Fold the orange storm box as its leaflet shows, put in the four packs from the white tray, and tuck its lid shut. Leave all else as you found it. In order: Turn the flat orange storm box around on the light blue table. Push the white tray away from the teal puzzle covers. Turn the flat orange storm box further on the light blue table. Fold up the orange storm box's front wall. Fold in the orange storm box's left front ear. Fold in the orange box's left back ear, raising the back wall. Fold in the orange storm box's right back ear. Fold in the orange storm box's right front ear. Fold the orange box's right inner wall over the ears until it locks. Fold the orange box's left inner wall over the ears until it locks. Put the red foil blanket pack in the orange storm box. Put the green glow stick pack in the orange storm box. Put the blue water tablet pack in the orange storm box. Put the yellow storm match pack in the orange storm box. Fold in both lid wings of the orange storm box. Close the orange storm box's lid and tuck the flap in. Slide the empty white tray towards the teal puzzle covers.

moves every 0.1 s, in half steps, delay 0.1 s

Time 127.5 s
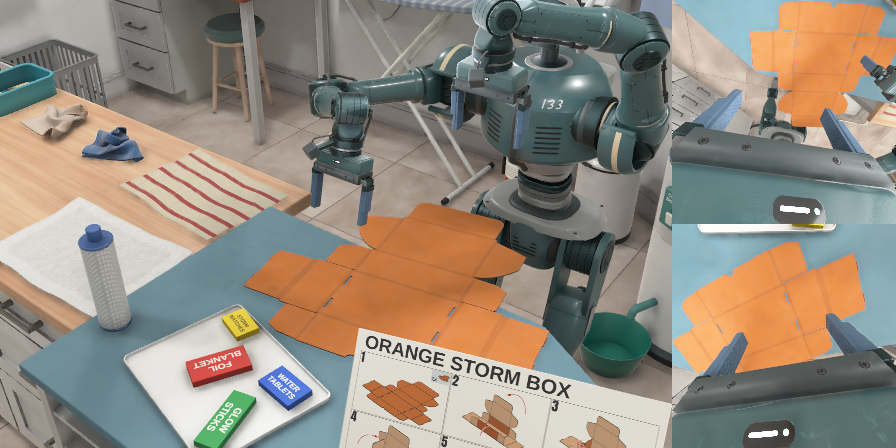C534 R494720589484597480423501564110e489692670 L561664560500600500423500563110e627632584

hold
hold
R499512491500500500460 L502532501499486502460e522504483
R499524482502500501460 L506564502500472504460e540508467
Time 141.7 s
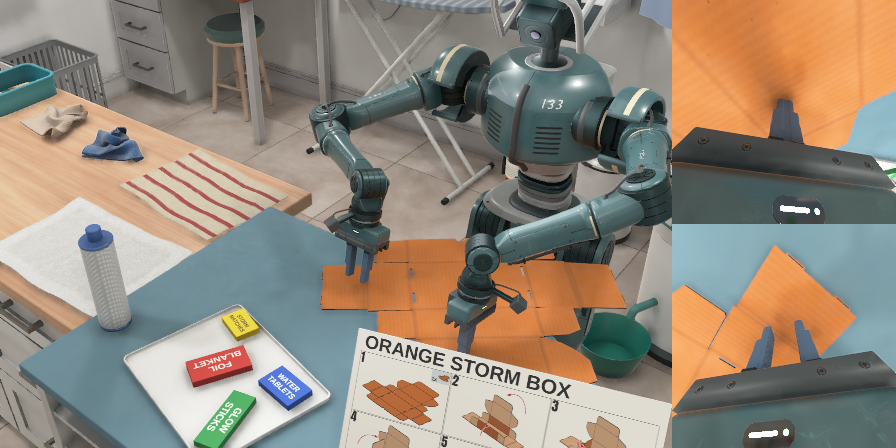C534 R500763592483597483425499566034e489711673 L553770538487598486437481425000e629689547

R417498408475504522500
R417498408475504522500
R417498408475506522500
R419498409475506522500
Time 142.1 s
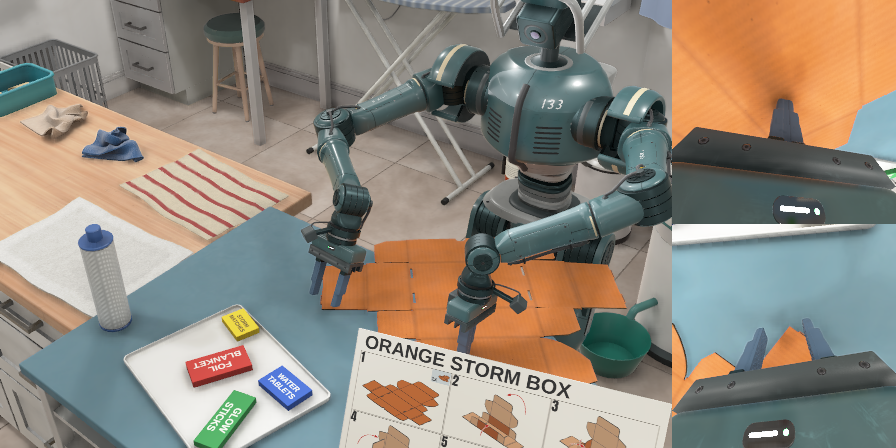C534 R483762573469589468427499568050e493712665 L553770538488598486437481425000e629689547

R418498411477504523500
R423498415478504521500
R437500430481502518500
R453500447486502513500
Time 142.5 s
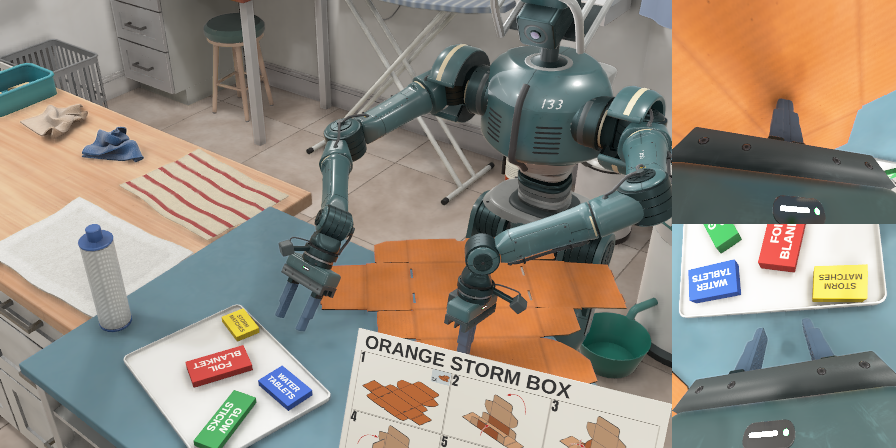C534 R466762555455577456429499571050e499713653 L553770538488598486437481425000e629689547

R474502469
R490502487497500503500
hold
hold
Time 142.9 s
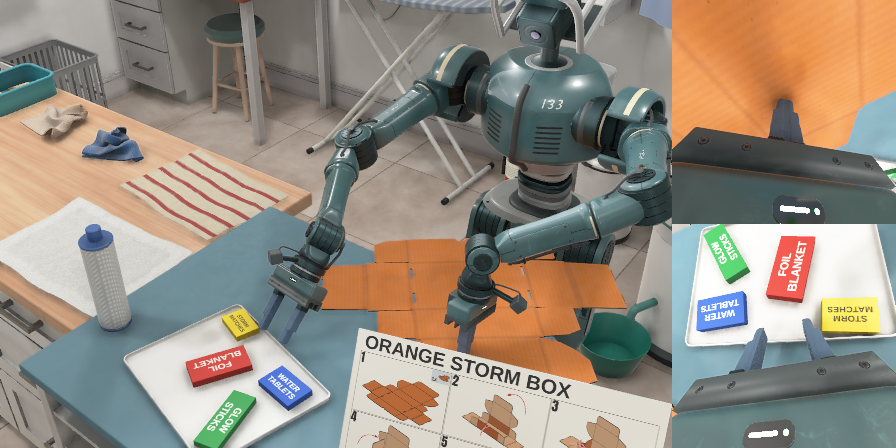C534 R459761548450571451430499571050e504713647 L553770538487598486437481425000e629689547

hold
hold
R500504496
hold
R500504496
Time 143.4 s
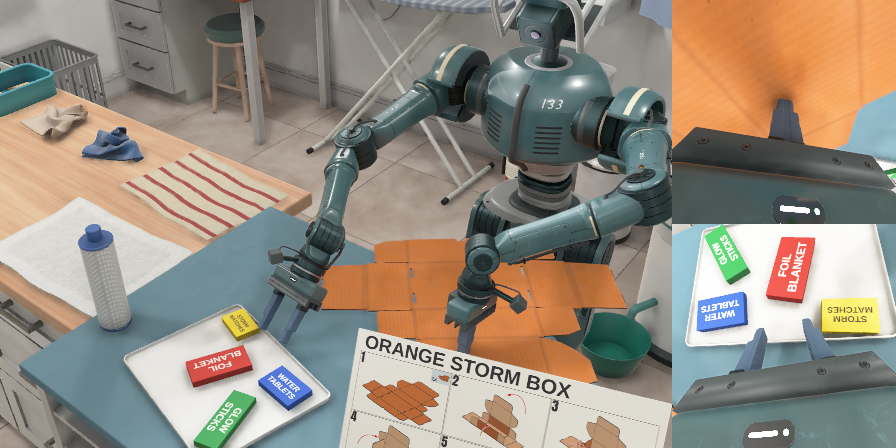C534 R459761548449571451430499571050e504713647 L553770538488598486437481425000e629689547

hold
hold
hold
R490518487497504503500
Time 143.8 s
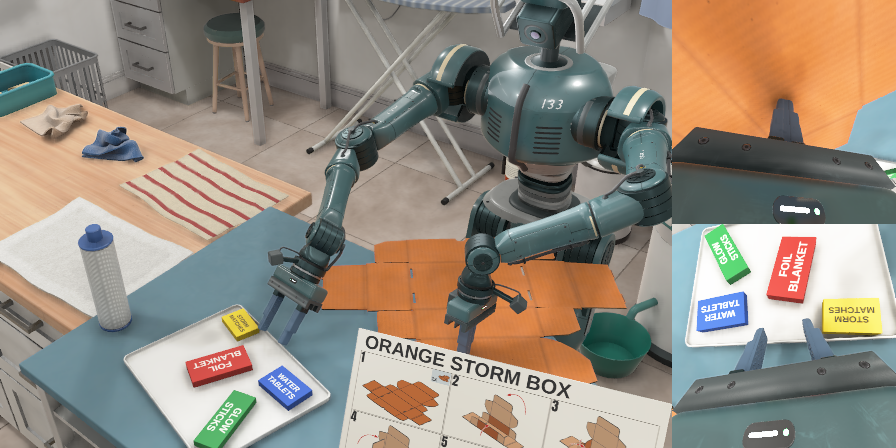C534 R459762547450571451430500571050e504713646 L553770538488598486437481425000e629689547

R483534478496508505500
R490542483
R498536495
R502522512502502496500
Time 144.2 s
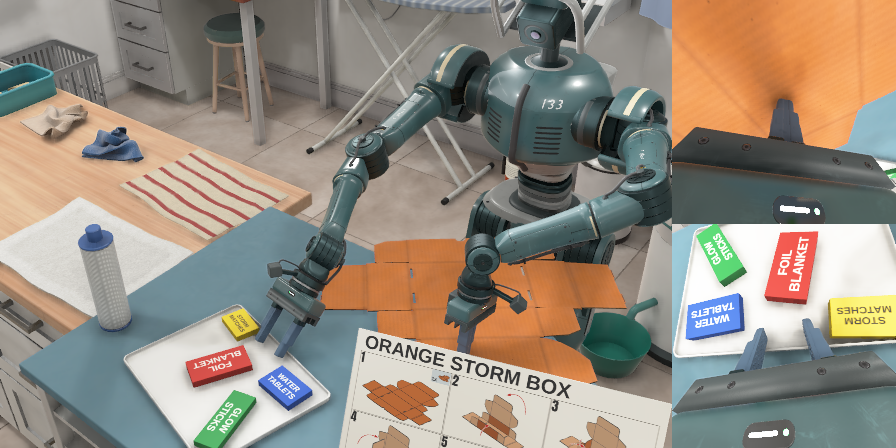C534 R457767544446569451432499574050e510716641 L553770538487598486437481425000e629689547

R505522528506502492500
R507522544512500488500
R513522557513500484500
R515522572517500481500
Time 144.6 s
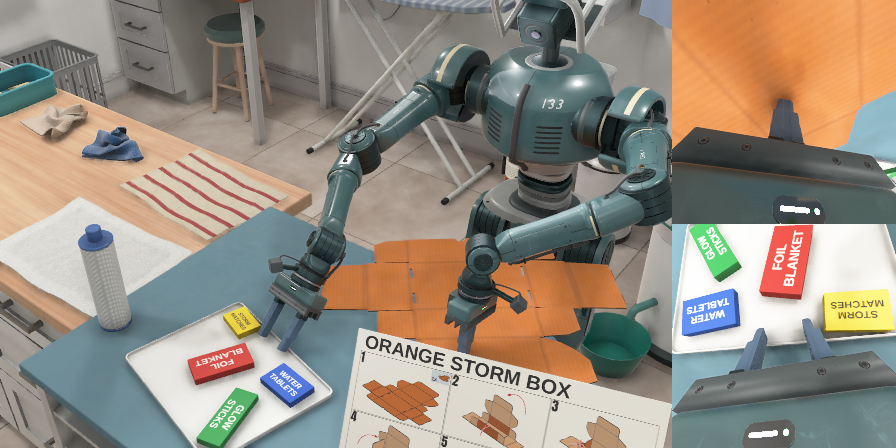C534 R459767550449572454432499574050e506716646 L553770538487598486437481425000e629689547

R518522580519502480500
R519522582520502478500
R518522581518502477500
R514520569517500481500
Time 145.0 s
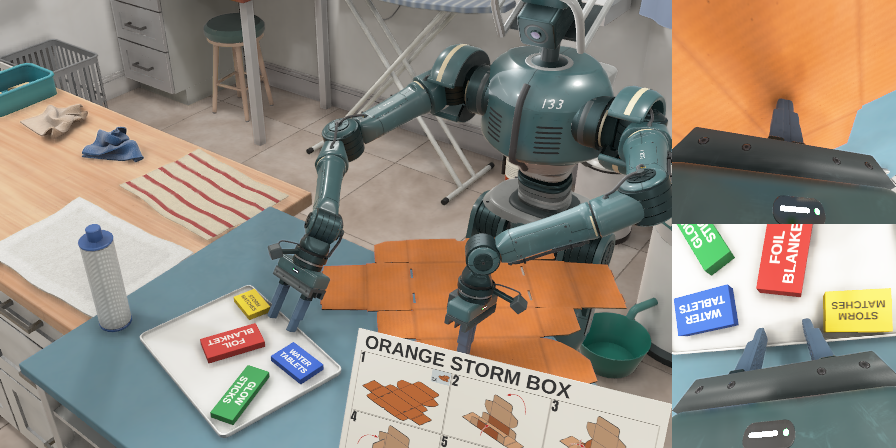C534 R463767565458583462432500574050e497714658 L553770538487598486437481425000e629689547

R511520550513500486500
R507520529508502491500
hold
hold
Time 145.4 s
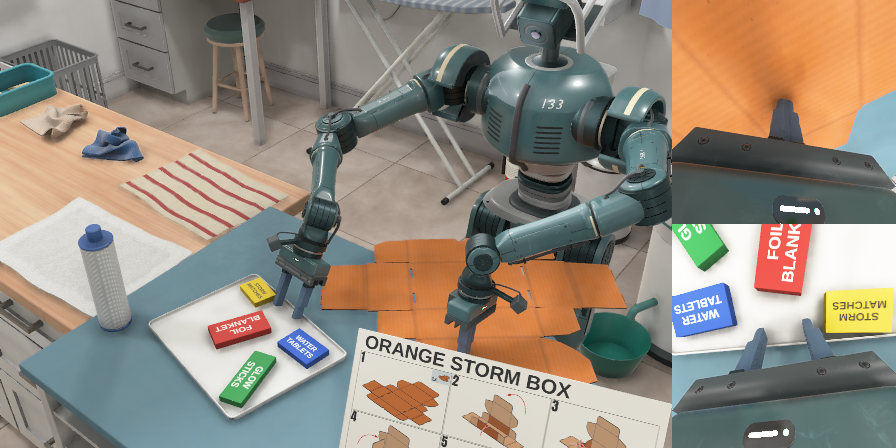C534 R465768573464587467432500574050e493713665 L553770538487598486437481425000e629689547

hold
R493520517504500495488
R482520532506500492500
R467520547508502491500
R458520558511502489500
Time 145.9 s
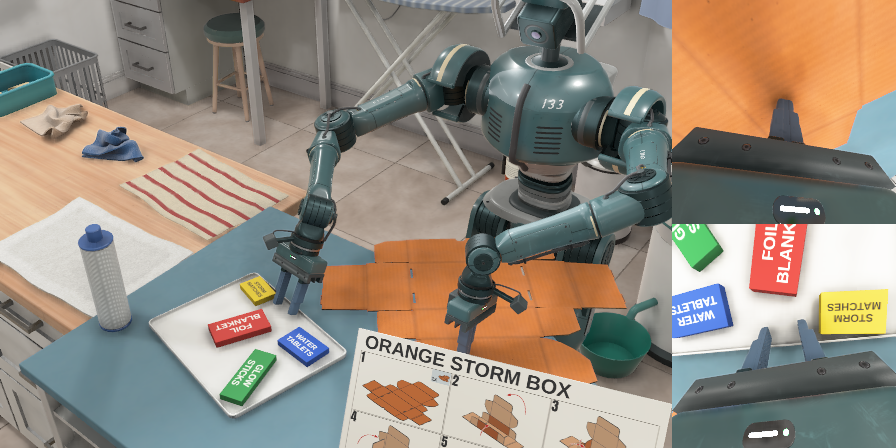C534 R463768576466589468432500573038e492713667 L553770538487598486437481425000e629689547

R449520569512502488500
R444520576513502486500
R445520579513502486500
R447520579514502487500
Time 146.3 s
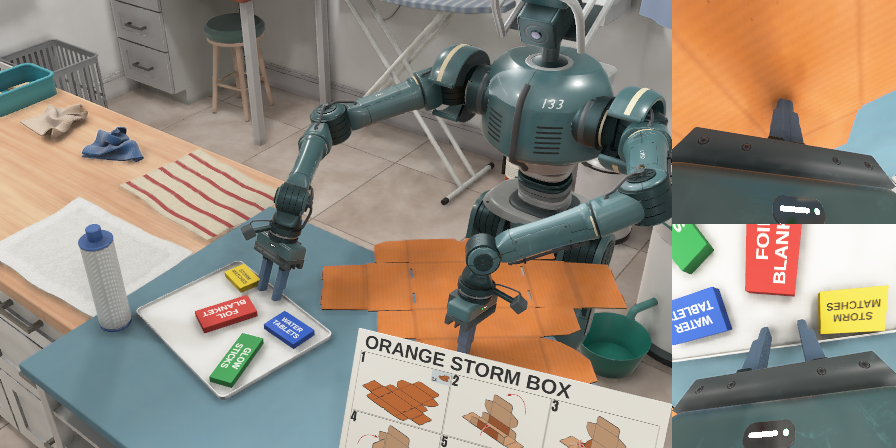C534 R453768589473593475433500574038e489712674 L553770538487598486437481425000e629689547

R447520584514502487500
R451520584513502486500
R459520587513502486500
R465520592513502486500
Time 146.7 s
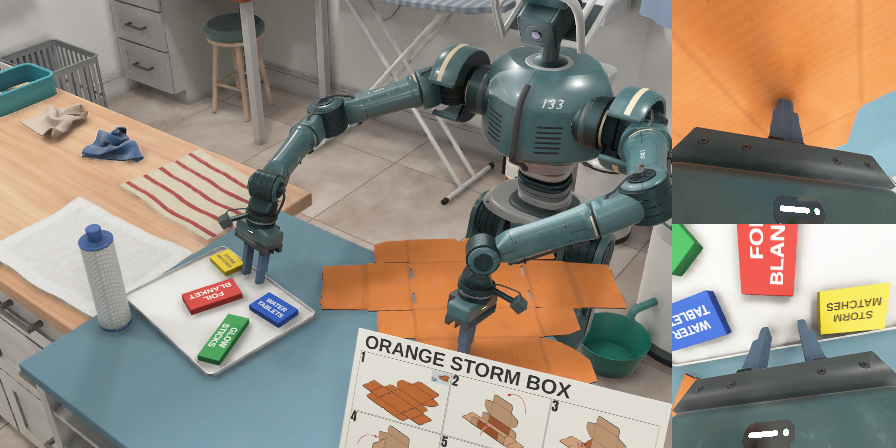C534 R444768605481596482433500574038e488710681 L553770538487598486437481425000e629689547

R473520593514502487500
R482520592513502486500
R491518577512502488500
R494518560508502491500
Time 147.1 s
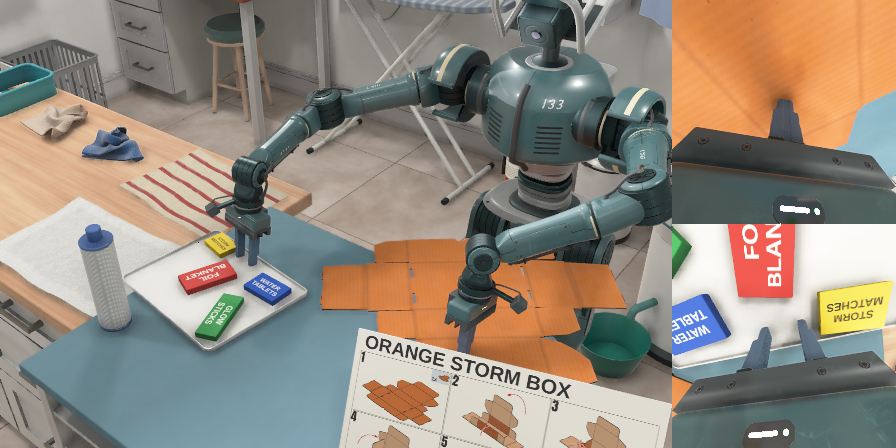C534 R439769623489599490434500575038e486709689 L553770538487598486437481425000e629689547

R497518532
R499518513503500497500
hold
hold
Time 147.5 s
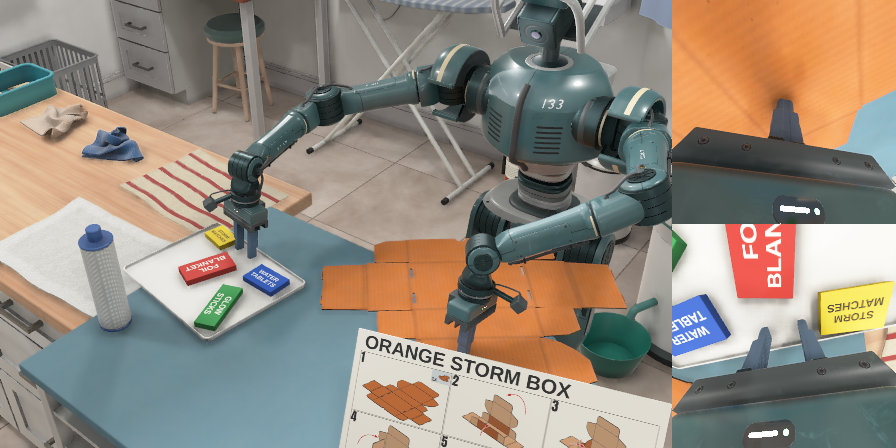C534 R438769628491599493434500576038e486709693 L553770538487598486437481425000e629689547

R504494500
R510472496501498498462
R526464479
R547476461499496502500
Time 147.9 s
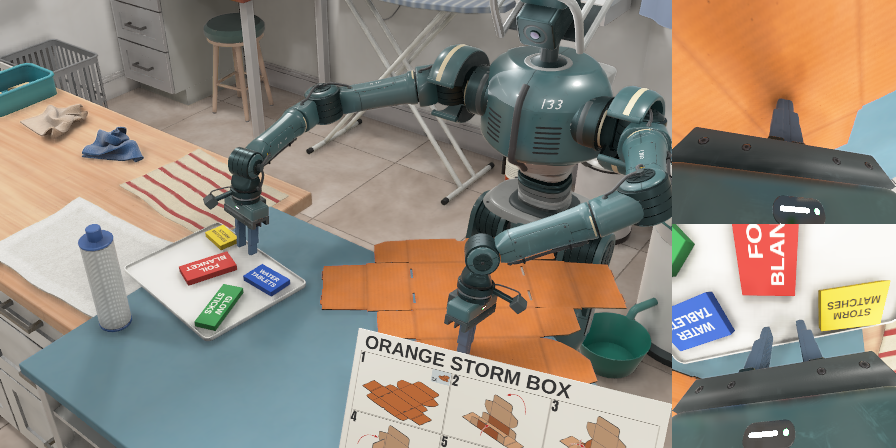C534 R440765628492599493434500575029e486708694 L553770538488598486437481425000e629689547

R567492446499494502500
R579502438497494501500
R585506434497494501500
R585504434497494501500
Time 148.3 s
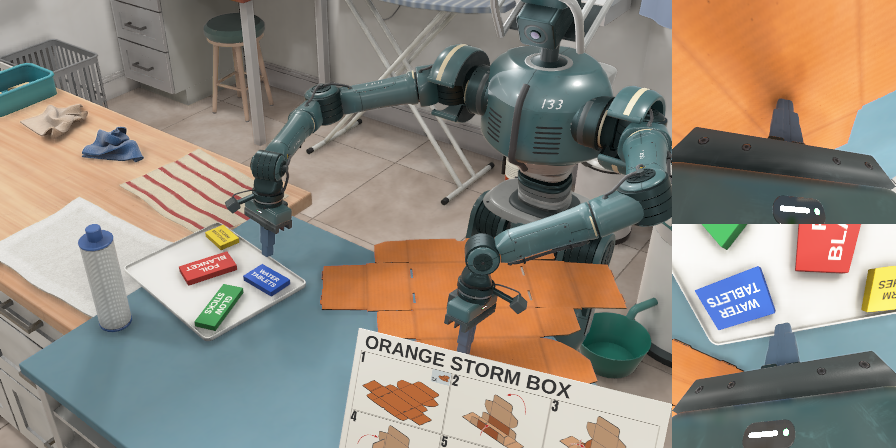C534 R455763616491599491431500573000e486707692 L553770538488598486437481425000e629689547

R585504434499494502500
R585504434499494502500 L503510497
R585504432497492501500 L513492499
R583502433497492501500 L530476500
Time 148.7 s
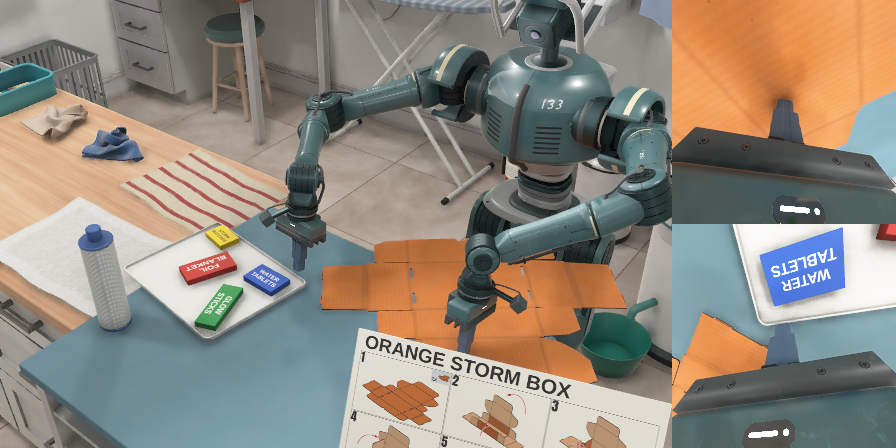C534 R473764603489599490428499569000e487709684 L553770538487598486437481425000e629689547

R585502434497494501500 L560472506
R586502435497494501500 L588482513
R582504439499494502500 L602494515
R571508445499494502500 L600500516e592486498
